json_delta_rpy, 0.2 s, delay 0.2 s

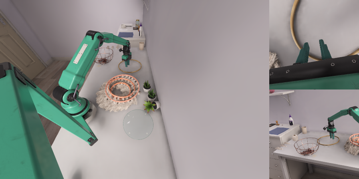R 580 172 55, 0 0 -100, 96 28 0, 30. Camera 36 -465 585, 48 47 -74, 70 -72 0

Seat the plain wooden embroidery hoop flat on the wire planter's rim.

{"arm": {"position": {"x": -14.3, "y": -1.5, "z": -11.1}}}
